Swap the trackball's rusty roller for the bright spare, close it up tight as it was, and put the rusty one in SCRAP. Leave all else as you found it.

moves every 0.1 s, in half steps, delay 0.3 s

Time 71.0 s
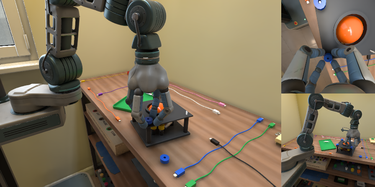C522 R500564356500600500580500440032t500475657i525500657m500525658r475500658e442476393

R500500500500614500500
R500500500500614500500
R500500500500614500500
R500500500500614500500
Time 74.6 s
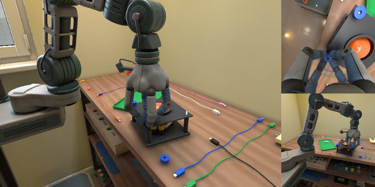C522 R500564356500600500597500523018t500482657i518500657m500518657r481500657e441475392

R500498500500384500500
R500498500500384500500
R500498500500386500500
R500498500502386500500
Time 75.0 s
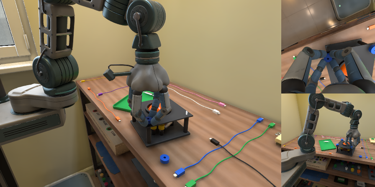C522 R500564356500600500557500582018t500482657i518500657m500518657r481500657e440475389

R500498500502386500500
R500498500500394500500
R500498500500432500500
R500498500500474500500
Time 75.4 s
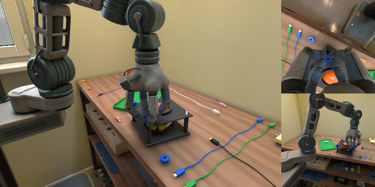C522 R500564356500600500467500595018t500482657i518500657m500518657r481500657e438475386

hold
hold
hold
hold
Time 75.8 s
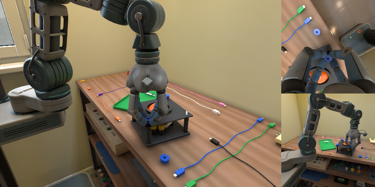C522 R500564356500600500432500574018t500482657i518500657m500518657r481500657e438475384

hold
R500496500
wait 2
Rt500505498i492500496m500492496r509500496
R500496500500508500500t500499500i499500500m500499500r501500500
R500496500500546500500t500498500i502500500m500502500r498500500
R500498500500588500500t500496500i504500500m500504500r496500500
R500500502500610500500i504500499r496500499
R500500502500614500500t500497500
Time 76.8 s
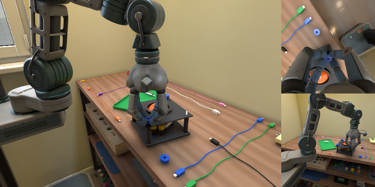C522 R500563356500600500434500575019t500481657i519500657m500519657r481500657e438475384

R500500500500616500500i502500500m500502500r498500500
R500500500500616500500m500502500
R500500500500614502500t500499500i501500501m500502500r499500500
R500500500500614502500r499500500
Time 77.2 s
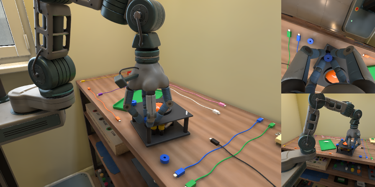C522 R500563356500600500500500600027t500477657i523500657m500523657r476500657e439475387

R500500500500614500500i501500500
R500500500500614500500i501500500
R500500500500614500500
R500500500500614500500
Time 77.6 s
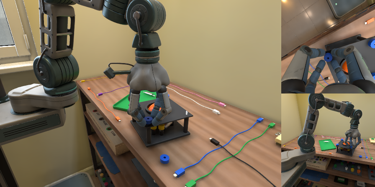C522 R500563356500600500575500566030t500475657i525500657m500525657r475500657e440475390

R500500500500614500500
R500500500500614500500
R500500500500614500500
R500500502500614500500
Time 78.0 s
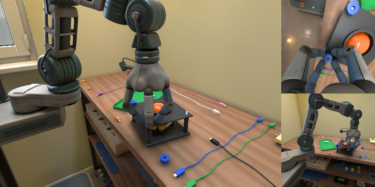C522 R500563356500600500599500489031t500475657i525500657m500525657r475500657e442476393

R500500502500614500500
R500500500500614500500
R500500498500614500500
R500498500500614500500
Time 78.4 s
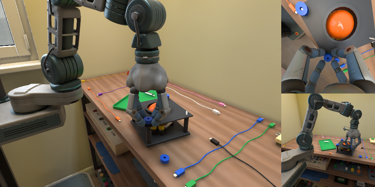C522 R500563356500600500559500419031t500475657i525500657m500525657r475500657e443476395

R500498500500614500500
R498500500500614500500
R500500500500614500500
R500500502500614500500
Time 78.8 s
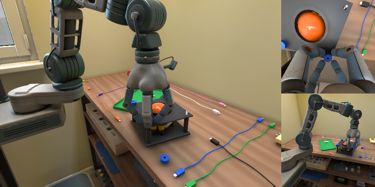C522 R500563356500600500479500402031t500475657i525500657m500525657r475500657e444477397

R500500500500614500500
R500500500500608500500
R500500500500568500500
R500500500500526500500
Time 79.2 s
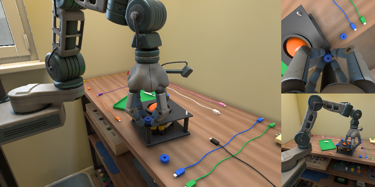C522 R500563356500600500414500450031t500475657i525500657m500525657r475500657e445478398

hold
hold
hold
hold
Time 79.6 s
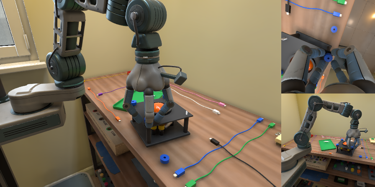C522 R500563356500600500400500499031t500475657i525500657m500525657r475500657e445479399

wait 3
Rt500504500i496500500m500496500r504500500
hold
R500500500500498500500i495500500m500496500r504500500
R500500500500490500500t500504500i495500500m500496500r504500500
R500500500500452500500i495500500m500496500r504500500
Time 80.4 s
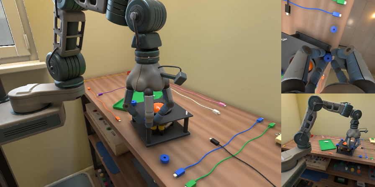C522 R500563356500600500400500499027t500477657i524500657m500523657r477500657e445479399

R500500500500412500500t500501500i500500501m500500501r505500500
R500502500500390500500t500503498i494500497m500494497r506500497
R500502500500386500500t500507496i487500493m500487493r512500493
R500500500500386500500t500511495i481500490m500481490r517500490
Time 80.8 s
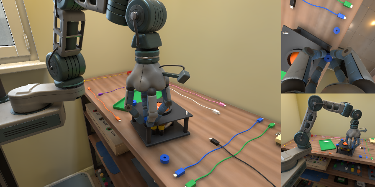C522 R500563356500600500403500476021t500480657i520500658m500520658r480500658e445478399

R500500500500386500500t500510495i483500491m500483491
R500500500500386500500
R500498500500386500500
R500498500500386500500
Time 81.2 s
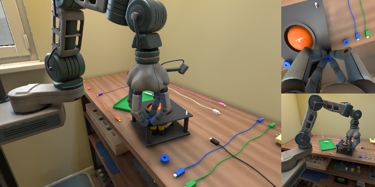C522 R500563356500600500452500412018t500482656i518500657m500519657r481500657e445478398

R500500500500384500500
R500500500502384500500
R500498500502386500500
R500498500500386500500
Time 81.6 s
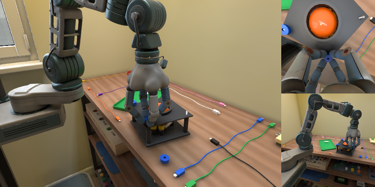C522 R500563356500600500533500406018t500482656i518500657m500519657r481500657e444477396

R500498500500386500500
R500500500500386500500e492496481
R502500500500386500500
R500498500500386500500
